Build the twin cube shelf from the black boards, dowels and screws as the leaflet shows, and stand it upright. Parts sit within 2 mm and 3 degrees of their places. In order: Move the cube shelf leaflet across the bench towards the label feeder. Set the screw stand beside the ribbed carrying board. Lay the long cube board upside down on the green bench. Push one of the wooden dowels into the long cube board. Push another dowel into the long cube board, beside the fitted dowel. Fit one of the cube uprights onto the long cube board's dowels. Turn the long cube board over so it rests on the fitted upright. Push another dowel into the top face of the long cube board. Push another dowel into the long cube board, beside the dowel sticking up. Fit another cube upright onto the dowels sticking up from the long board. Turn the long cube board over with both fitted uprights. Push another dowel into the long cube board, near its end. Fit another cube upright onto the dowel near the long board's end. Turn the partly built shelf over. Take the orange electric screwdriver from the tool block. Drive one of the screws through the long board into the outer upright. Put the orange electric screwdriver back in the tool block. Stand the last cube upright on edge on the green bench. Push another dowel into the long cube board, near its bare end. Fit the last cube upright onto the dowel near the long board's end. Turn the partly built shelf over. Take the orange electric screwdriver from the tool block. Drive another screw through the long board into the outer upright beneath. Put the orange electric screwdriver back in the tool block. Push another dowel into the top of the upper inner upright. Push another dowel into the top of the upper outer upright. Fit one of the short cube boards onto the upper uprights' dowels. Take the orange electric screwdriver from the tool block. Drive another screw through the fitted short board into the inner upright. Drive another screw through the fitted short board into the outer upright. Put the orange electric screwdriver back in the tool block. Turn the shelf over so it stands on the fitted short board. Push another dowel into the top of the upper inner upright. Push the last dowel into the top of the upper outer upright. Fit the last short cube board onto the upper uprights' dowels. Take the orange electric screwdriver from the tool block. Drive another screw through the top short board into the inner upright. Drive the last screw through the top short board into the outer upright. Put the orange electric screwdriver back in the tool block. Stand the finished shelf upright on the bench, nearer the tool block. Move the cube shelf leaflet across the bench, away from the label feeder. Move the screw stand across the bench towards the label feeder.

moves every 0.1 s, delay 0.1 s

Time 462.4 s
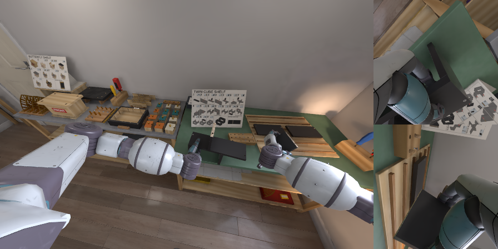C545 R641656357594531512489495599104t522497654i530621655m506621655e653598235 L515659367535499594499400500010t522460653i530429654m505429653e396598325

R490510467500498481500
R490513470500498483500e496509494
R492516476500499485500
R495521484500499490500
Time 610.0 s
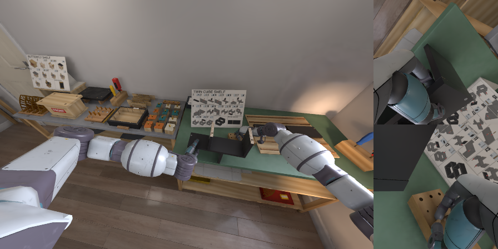C545 R596681389497600505442494581000t524545633i527572636m508554593e637611257 L512659365542499591500400499010t521460654i530430655m505430655e389599321

Rt500500499i500498499m500500499
Rt501503497i501496497m500499496
Rt501506497i501494497
Rm500500496
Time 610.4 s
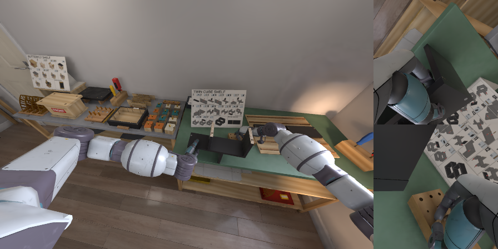C545 R596682388497600505442494581000t524546633i527571635m508554592e637611257 L512659365542500591500400499010t521460654i530430655m505430655e389599321

Rm500500496
Rm500500496
Rm500500496
Ri501495498m500500496
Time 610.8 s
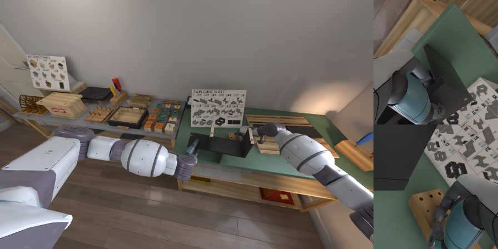C545 R596682388497600505442494581000t524546632i527570635m508554586e637611257 L512658365542499591501400499010t521460654i530430655m505430655e389599321

hold
R500499500m500500496
R500497500
R500494500
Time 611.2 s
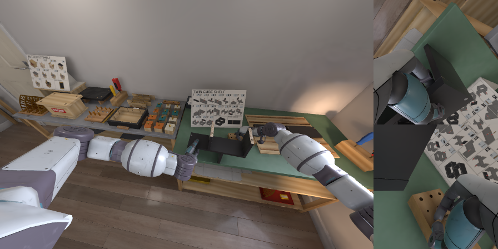C545 R596681389497600505442494581000t524546633i528569635m508554582e637611257 L512658365542499591501400499010t521460654i530430655m505430655e389599321

R500492500t501506498m500501498
R500489500
R500486500
R499480499
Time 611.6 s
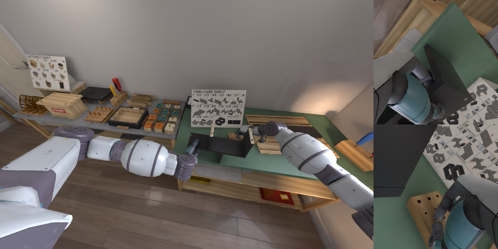C545 R596678389497600505442494581000t524547633i528570635m508555579e638609257 L512658365542499591501400499010t521460654i530430655m505430655e389599321

R498474498
R494465497500499501500
R490459496500497501500
R485455494500496500500
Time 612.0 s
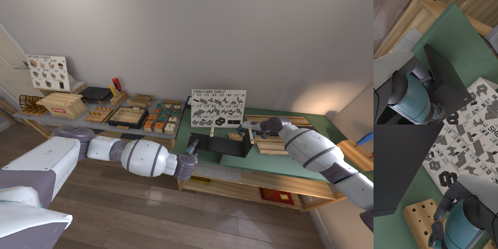C545 R595668388497600505442494581000t524547633i528570635m508555579e641606256 L512658365542499591500400499010t521460654i530430655m505430655e389599321

R482452492500496500500
R479451490500496501500e509482502
R478452490500495501500
R477453489500494501500
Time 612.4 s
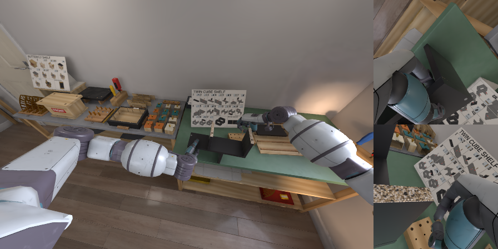C545 R588649385496600506438493578000t524547633i528570635m508555579e644600256 L512659365542499591500400499010t521460654i530430655m505430655e389599321

R474456488499493501500
R471458487499493501500
R467463485500492501500
R462471483500491501500
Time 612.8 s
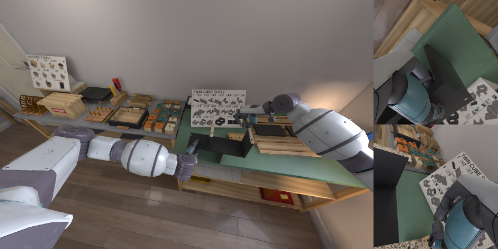C545 R578630380496600506431493572000t524547633i528570635m508555579e646595259 L512659365542499591500400499010t521460654i530430655m505430655e389599321

R459478482500491501500
R457485481500490501500
R457491480500490501500
R456493480499490501500e492502512
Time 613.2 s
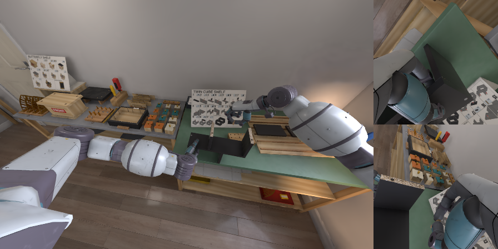C545 R561621373494600506422492562000t524547633i528570635m508555579e645594262 L512659365542499591500400499010t521460654i530430655m505430655e389599321

R456491480499490501500e491502515
R458485480500490501500
R459483480500490501500
R465484484500491501500
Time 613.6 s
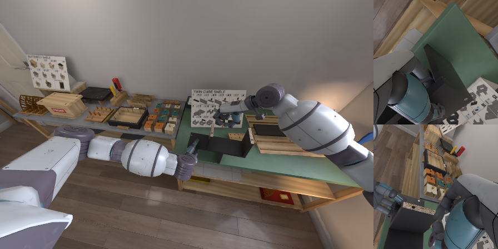C545 R541616363493600505413491549000t524547633i528570635m508555579e640595269 L512659365542500591501400499010t521460654i530430655m505430655e389599321

R473492488500494501500
R484501493500496501500
R492507496
R497508498
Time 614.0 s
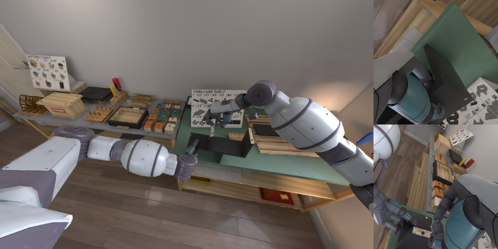C545 R532613359492600505410490542000t524547633i528570635m508555579e637596273 L513659365542499591500400499010t521460654i530430655m505430655e389599321

R499505499
hold
hold
hold
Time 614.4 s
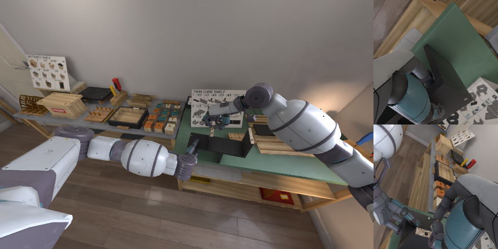C545 R531615358491600505410490542000t524547633i528570635m508555579e637597272 L512659365542499591501400499010t521460654i530430655m505430655e389599321

R502508500
R503515501499500500500
R503516500
R501510500
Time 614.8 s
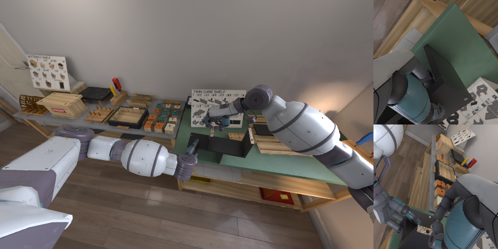C545 R531618358491600504410490542000t524547633i528570635m508555579e637598271 L512659365542500591501400499010t521460654i530430655m505430655e389599321

R500506500
R499504501
R499503501
R499503501
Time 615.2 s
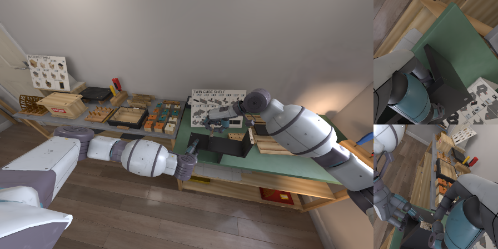C545 R532621359491600504410490542000t524547633i528570635m508555579e637600270 L512659365542499591501400499010t521460654i530430655m505430655e389599321

R499503501
R499503501
R500503500
hold
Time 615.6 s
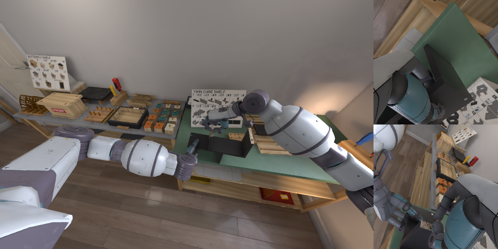C545 R531622359491600504410490542000t524547633i528570635m508555579e636600271 L512659365542500591501400499010t521460654i530430655m505430655e389599321

R500502500
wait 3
Rt502510495i501491496m500500501 Lt501477493i500515494m501510495
Rt504517491i503485492 Lt503466487i499522490m502514493
Rt504519489i503483490 Lt503465486
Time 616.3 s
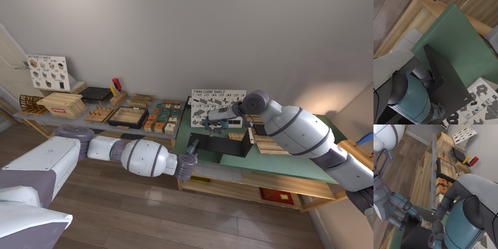C545 R531623359491600504410490542000t524547633i527569635m508555579e636600270 L512659365542500591501400499009t521459654i530430655m505430655e389599321

Rt504520489 Lt503465486i499523490m502515493
R500504500m500501499 Li501524489
R500506500i503483490
R500508500
